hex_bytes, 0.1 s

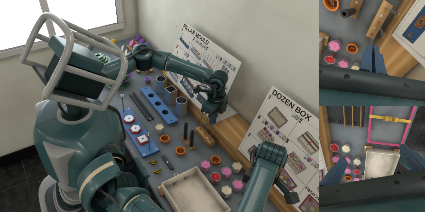R 260 761 442, 0 100 0, -66 0 -75, 110. L 209 846 861, 1 100 0, 73 -1 69, 3. Base. Camera 992, -1 66 75, 100 1 0

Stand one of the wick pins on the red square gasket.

80080080080080080000085F7A26D5800800800FFE800800800
